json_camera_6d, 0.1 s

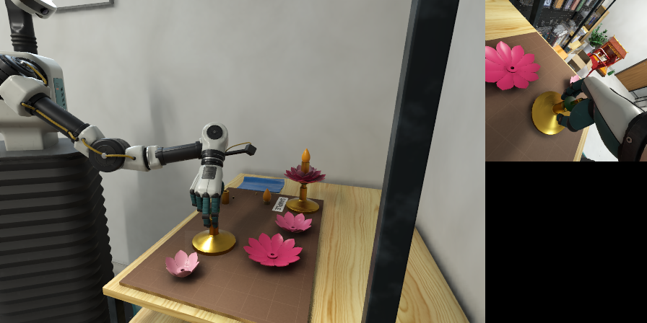R -76 149 703, -2 97 26, -11 26 -96, 31, tips 15 24 124, 24 71 126, 6 70 125, -10 42 57, -22 40 52. Base. Camera 407, 1 -97 -26
{"arm": {"position": [-0.076, 0.149, 0.703], "rotation": [0.994, 0.043, -0.098, -0.106, 0.258, -0.960], "gripper": 0.031, "thumb": [0.015, 0.024, 0.124], "index": [0.024, 0.071, 0.126], "middle": [0.006, 0.070, 0.125], "ring": [-0.010, 0.042, 0.057], "little": [-0.022, 0.040, 0.052]}, "base": [0.000, 0.000, 0.000]}

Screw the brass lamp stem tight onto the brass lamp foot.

{"arm": {"position": [-0.076, 0.149, 0.703], "rotation": [0.940, -0.071, 0.333, 0.340, 0.252, -0.906], "gripper": 0.034, "thumb": [0.016, 0.023, 0.124], "index": [0.024, 0.072, 0.126], "middle": [0.006, 0.071, 0.125], "ring": [-0.010, 0.041, 0.063], "little": [-0.021, 0.039, 0.055]}, "base": [0.000, 0.000, 0.000]}
